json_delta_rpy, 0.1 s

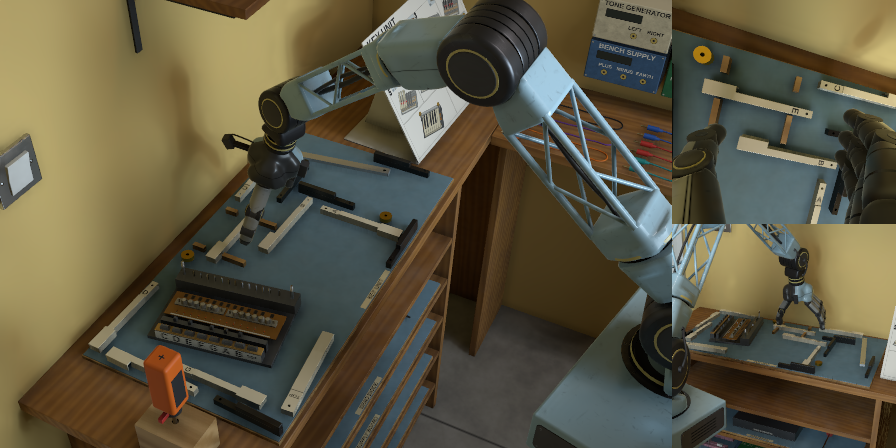R 861 99 81, 29 2 -96, 41 -91 11, 146, tips 0 -87 176, 30 83 179, 0 83 179, -30 84 179. Camera -124 1021 1223, 49 -57 -67, -76 -65 0

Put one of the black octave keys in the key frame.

{"arm": {"position": {"x": 9.8, "y": -23.2, "z": 0.2}, "rotation": {"roll": 0.4, "pitch": -1.8, "yaw": 0.2}, "grip": 0.95, "index": {"index_x": 0.0, "index_y": -1.9, "index_z": -1.0}, "middle": {"middle_x": 0.0, "middle_y": -3.5, "middle_z": -0.7}, "ring": {"ring_x": 0.0, "ring_y": 3.3, "ring_z": -0.6}}}
